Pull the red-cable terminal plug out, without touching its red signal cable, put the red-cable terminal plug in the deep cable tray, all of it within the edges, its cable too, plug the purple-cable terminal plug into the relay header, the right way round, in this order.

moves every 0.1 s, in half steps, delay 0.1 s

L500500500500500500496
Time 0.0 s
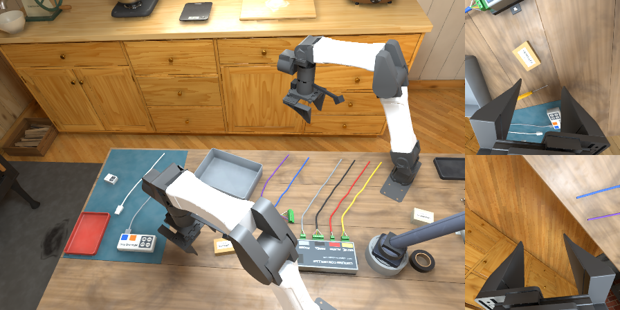C551 R559695451502600498436499423075 L465696337502600499436501423075

L518498503500504500500
L549494506500508500492
L585490510500516500500
L611486514502524500493
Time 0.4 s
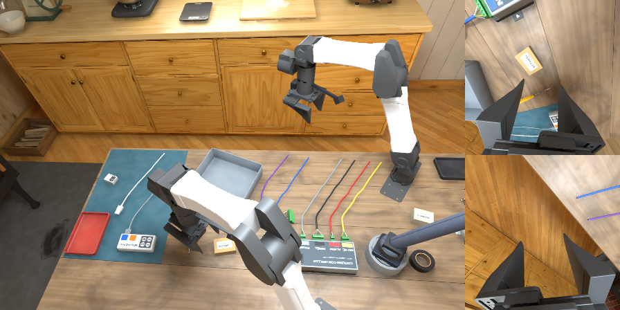C551 R559695451502600498436499423075 L473696338503600498433501426065

L630486516502532500500
L640490518502536500493
L644498515500542500500
L641504514498546500492
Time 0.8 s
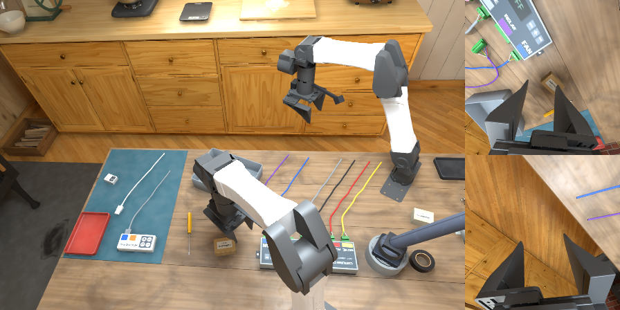C551 R559695451502600498436499423075 L498695342503600498417502444051

L641508512498548500500
L643508513498550500492
L639512512496552500500
L633518512494550500495
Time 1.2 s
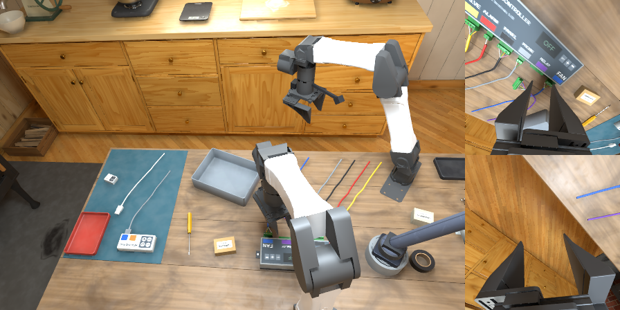C551 R559695451502600498436499423075 L524696345503600496403502475035

L619524513494544500500
L606526520496538502496
L590522525502532502500
L576516524504524502500
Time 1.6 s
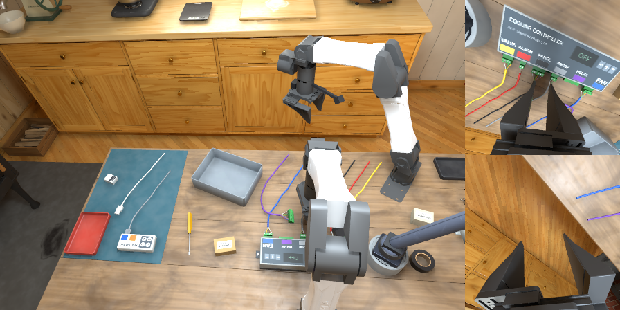C551 R559695451502600498436499423075 L544701347501600493400501501026

L561514515502518500500
L547510513500512500500
L531508510500508500500
hold
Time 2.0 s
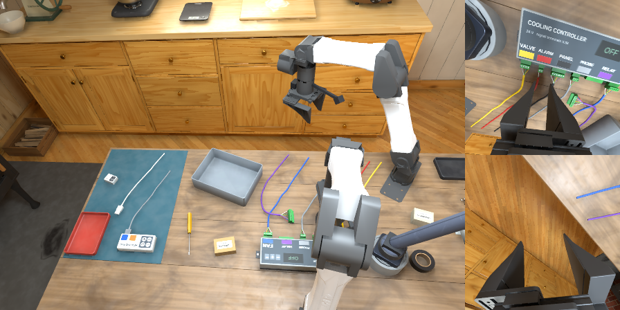C551 R559695451502600498436499423075 L553702348501600493401501510026

hold
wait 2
L506524496498504502500
L505544486496508504500
L503554482494510504500
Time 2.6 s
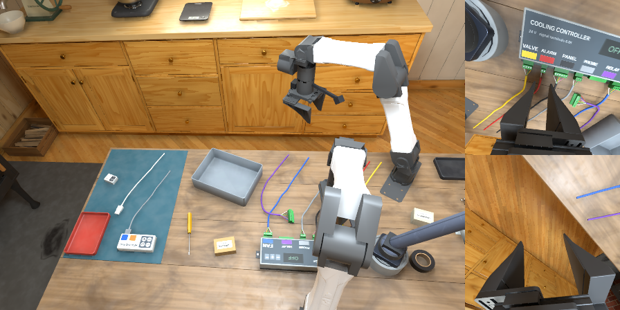C551 R559695451502600498436499423075 L554704348500600493401501512026

L499550484
L497544490496504502500
L497540492
L498536494
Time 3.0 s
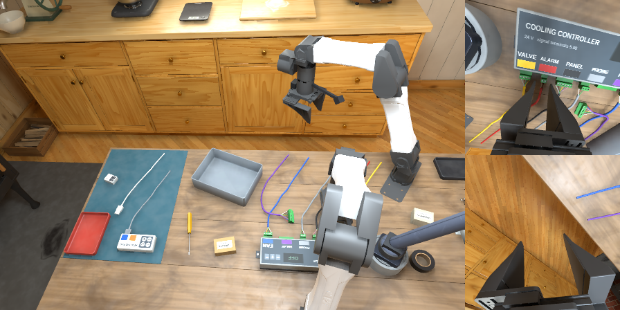C551 R559695451502600498436499423075 L554712346499600491401500515026

L500530494
L500522496
L498514496
hold
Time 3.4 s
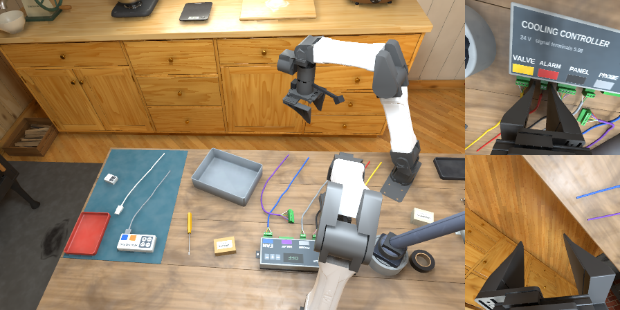C551 R559695451502600498436499423075 L554715346499600491401500515026

hold
hold
L498508496498502502474
hold
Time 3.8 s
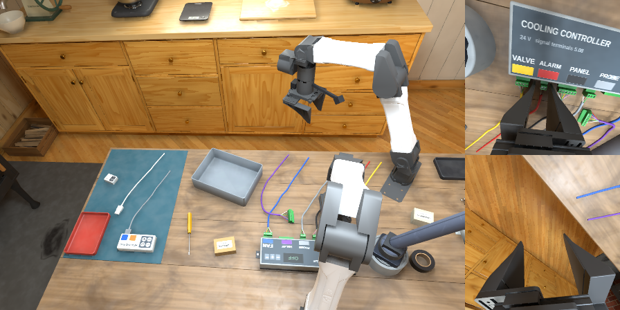C551 R559695451502600498436499423075 L554716346499600491401500515013

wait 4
L506500526512502499500
L512492555524500496500
L516488577534500493500
L521484599544500493500
L527480622553500490500
L529476644563498489500
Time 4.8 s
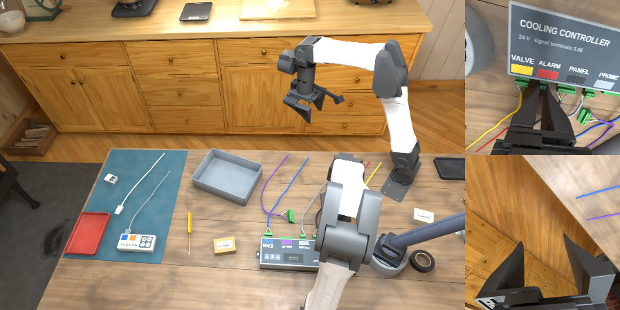C551 R559695451502600498436499423075 L554715348499600494401500514009

L534470662571500487500
L529464640563498487500
L517464599545498491500
L510468575534498495500
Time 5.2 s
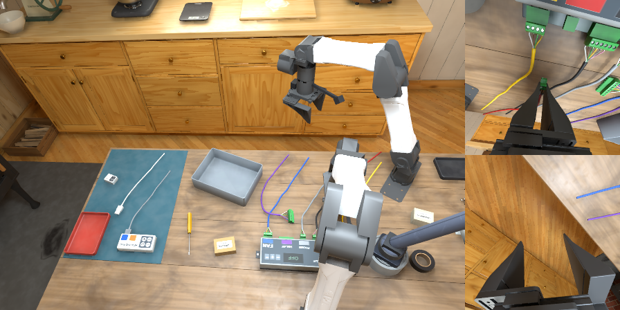C551 R559695451502600498436499423075 L559712370506596527401502514009

L504474554524498496500
hold
hold
L499484514
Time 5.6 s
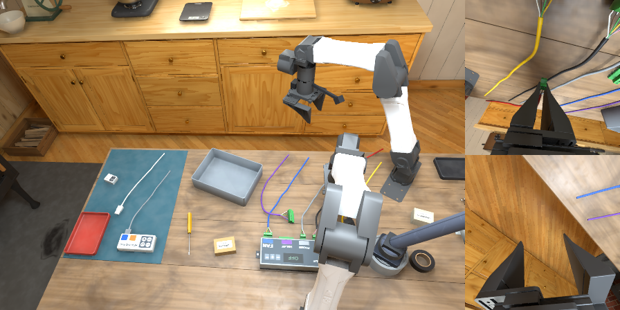C551 R559695451502600498436499423075 L560711375507594534401503513009

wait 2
L497478514508502501500
L495468514510504501500
L489452513514508503500
L485434509516512503500
L479414508521518506500
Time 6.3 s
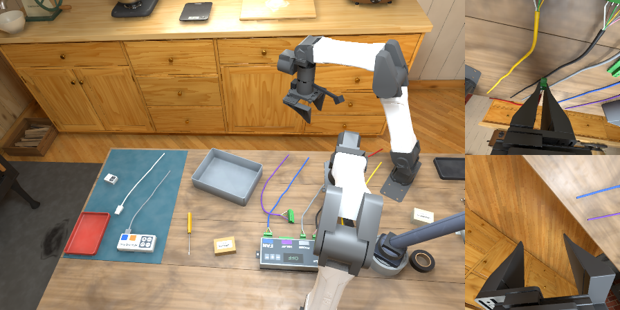C551 R559695451502600498436499423075 L559706376507592538402500518009

L471396508525520508500
L466378507529524512500
L462360503531528516500
L460348499536530521500
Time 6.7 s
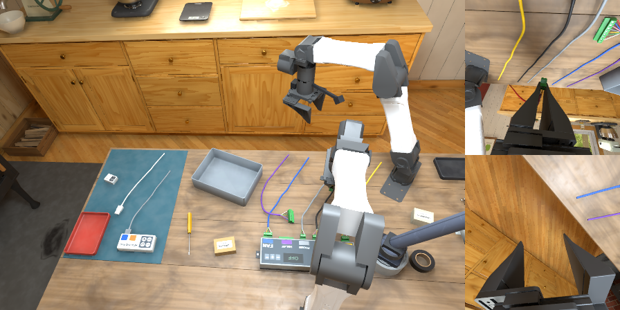C551 R559695451502600498436499423075 L554687377509586551406490533009

L458342497536530525500
L450340498536528529500
L444340500537526533500
L436342501537524535500
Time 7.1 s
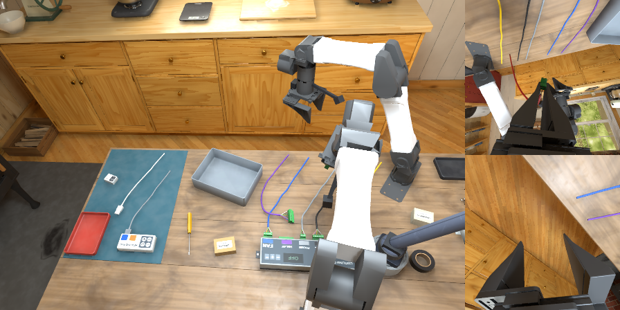C551 R559695451502600498436499423075 L546659377506574567418466546009

L432348501537520539500
L422360500535514543500
L414374498534508548500
L400394499528502548500
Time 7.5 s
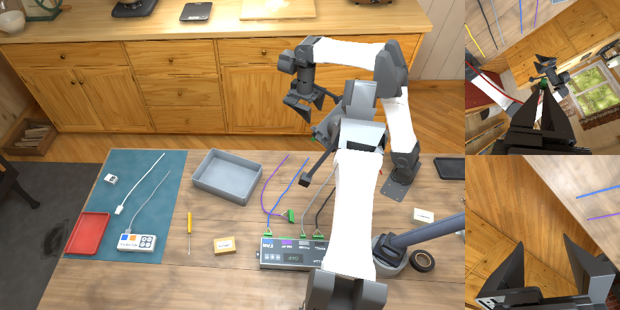C551 R559695451502600498436499423075 L533636378497559581437436544009

L390408502526496550500
L380420503522490551500
L378434501520488551500
L372458502512484549500
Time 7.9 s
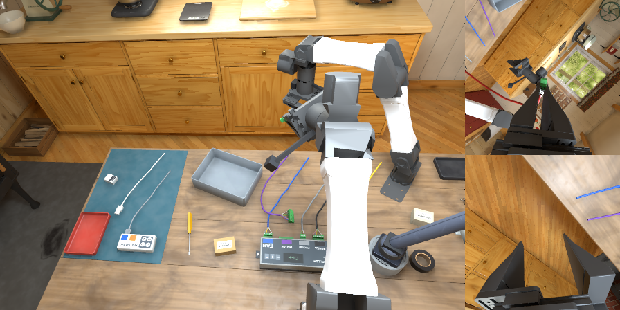C551 R559695451502600498436499423075 L512622380477544587459415533009

L368480502506482548500
L370490508501480546500
L374494507499480542500
L384492509499482538500
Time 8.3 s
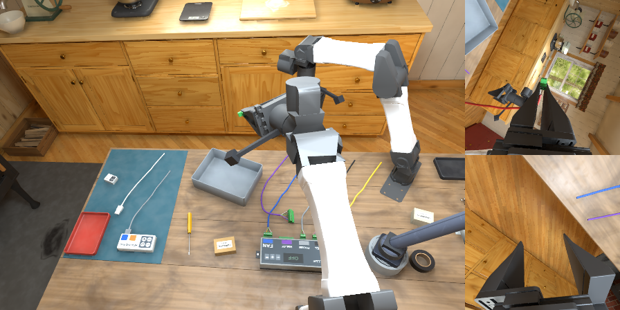C551 R559695451502600498436499423075 L489620382456533584482406528009

L390496510497484534500
L399506514492486531500
L407514515492488527500
L425514512492492521500
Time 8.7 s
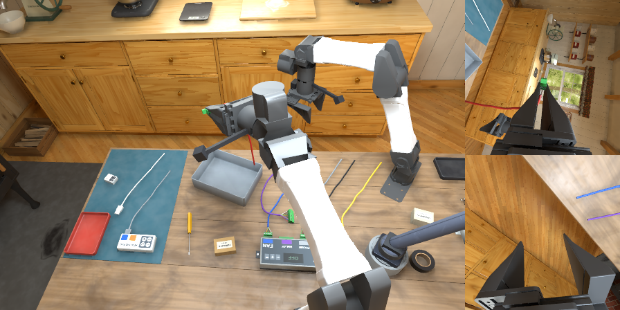C551 R559695451502600498436499423075 L471619383442525578499404529009

L440510506493494517500
L458506505497496512500
L470508506497496508500
L478508506
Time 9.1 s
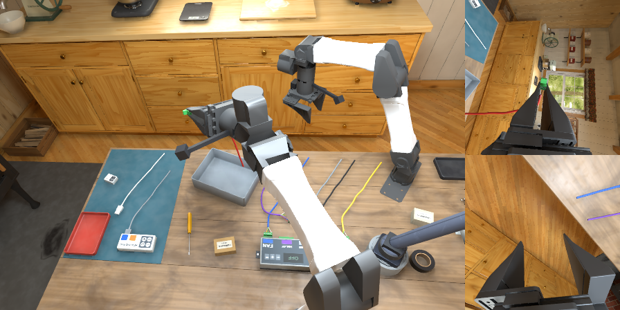C551 R559695451502600498436499423075 L462619383438521575506405532009

L484508505498498504500
hold
L492504505500500502500
hold
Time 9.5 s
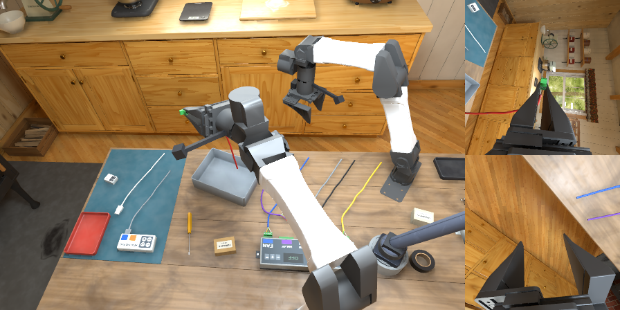C551 R559695451502600498436499423075 L461619384437521575507406532009

hold
hold
hold
hold
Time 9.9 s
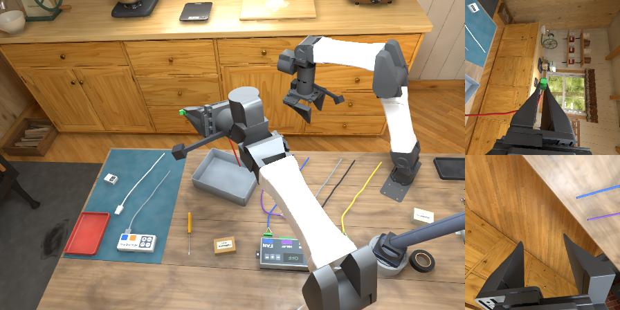C551 R559695451502600498436499423075 L461619384437521575507406532009

hold
hold
hold
hold
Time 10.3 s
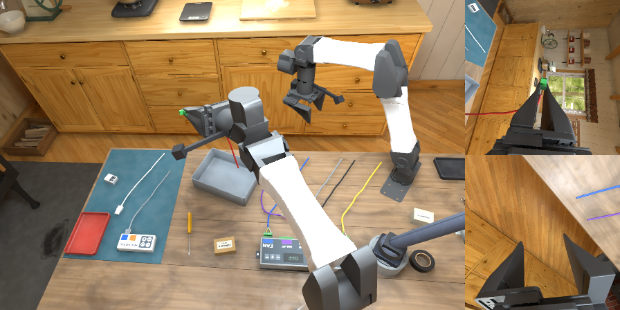C551 R559695451502600498436499423075 L461619384437521575507406532009

hold
hold
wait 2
L496510496
L497516490498502502500
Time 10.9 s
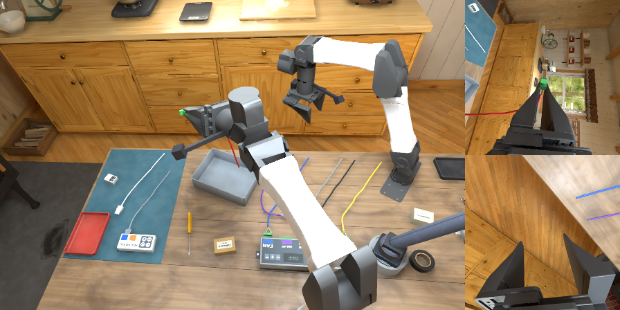C551 R559695451502600498436499423075 L461619384437521575507406532009

L499540490496504500500
L497564490492504497500
L494590496485502491500
L488604503483498485500
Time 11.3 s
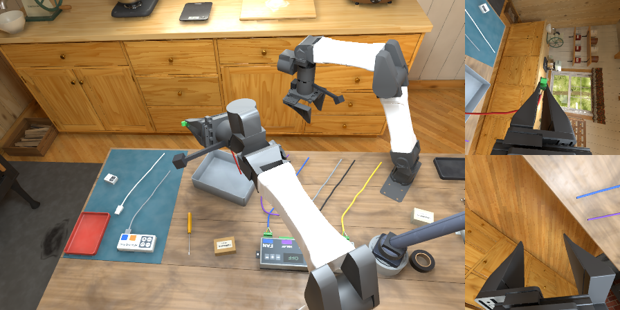C551 R559695451502600498436499423075 L461633383440529574505408540009

L489594511483494481500
L487586517483490481500
L489590517476486480500
L489588515475484482500
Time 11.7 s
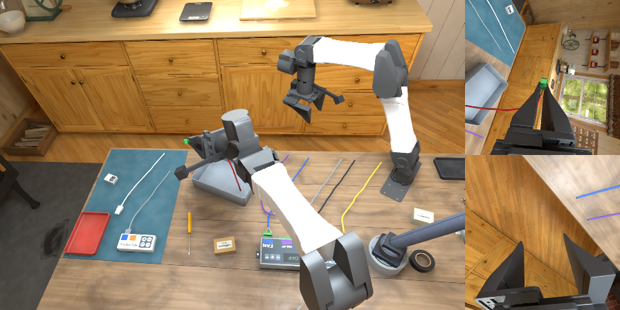C551 R559695451502600498436499423075 L459649385440544567492414550009

L493582517473482484500
L495576514473480488500
L497572516471480494500
L495568514468480496500
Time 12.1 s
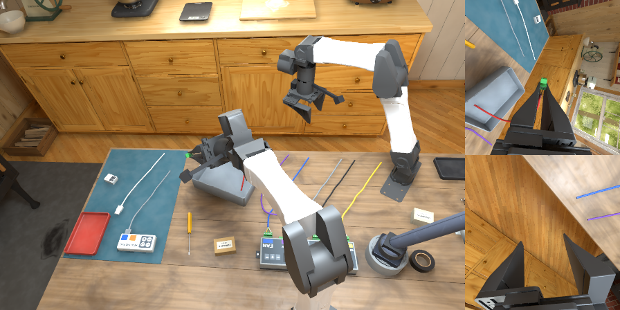C551 R559695451502600498436499423075 L457664387437559550479425563009

L495564512466480499500
L497560510468482502500
L499558508468484504500
L501558510466486505500
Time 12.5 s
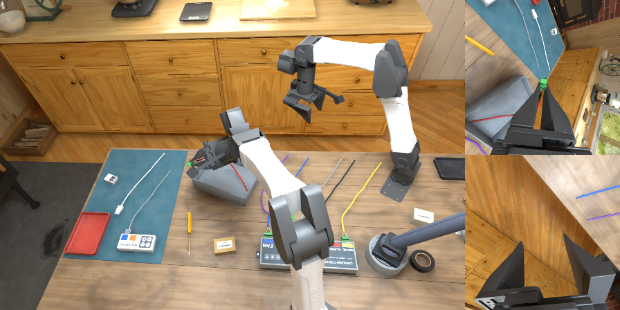C551 R559695451502600498436499423075 L456675389432567529471439574009

L503556512468488504500
L505554514470490506500
L507552516474494506500
L510550521476496506500
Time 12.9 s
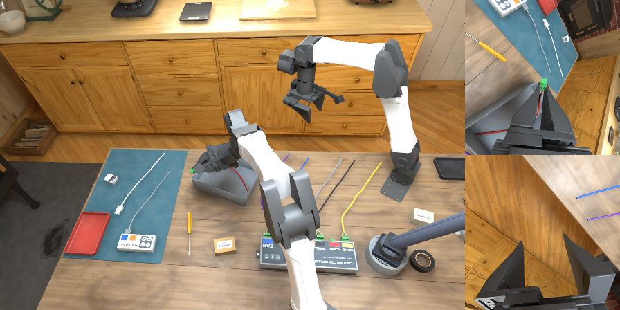C551 R559695451502600498436499423075 L456684391428569512468453582009

L514550523480496503500
L518550525484498503500
L520548527488498501500
L520544529
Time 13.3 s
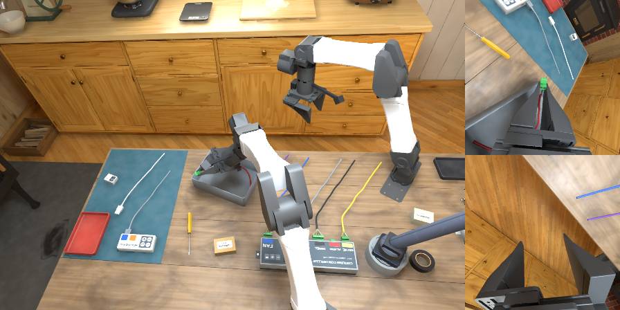C551 R559695451502600498436499423075 L459693395427568503467461586009

L520542533498500498500
L523544534502500496500
L523546536509498491500
L521550535517494487500
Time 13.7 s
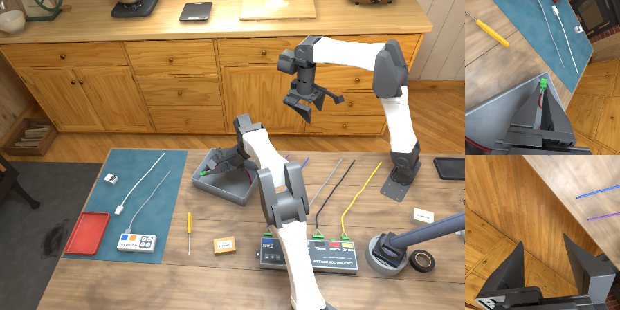C551 R559695451502600498436499423075 L462699400428570504465459585009

L512552527523490482500
L504556524526488478500
L505564516526486474500
L502570506524484470500
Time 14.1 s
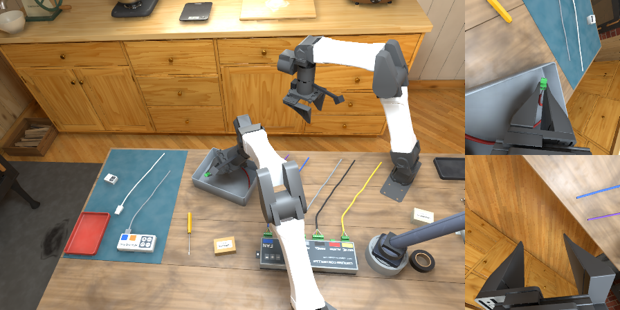C551 R559695451502600498436499423075 L463707403436577509454452575009

L498564500522484472500
L494556496516484475500
L493548492511488481500
L496536494505492486500
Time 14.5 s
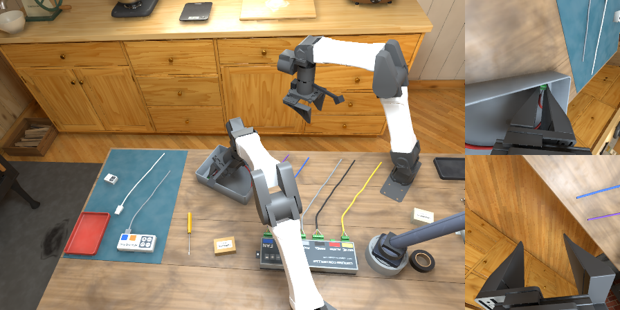C551 R559695451502600498436499423075 L462714404447583515440451563009

L498528494
hold
hold
L498522496
L498524496498498498500
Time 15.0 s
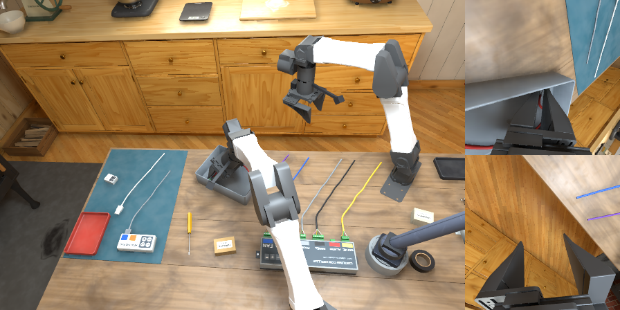C551 R559695451502600498436499423075 L462715404449584515439451562009

L500526498
L500528498
hold
L498524494498498498511
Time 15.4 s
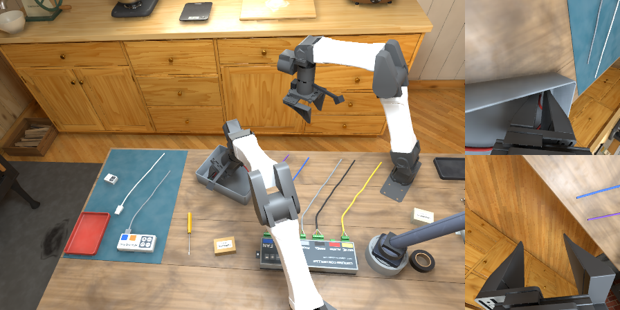C551 R559695451502600498436499423075 L462716404448584516438451562009

L500522494
hold
hold
hold
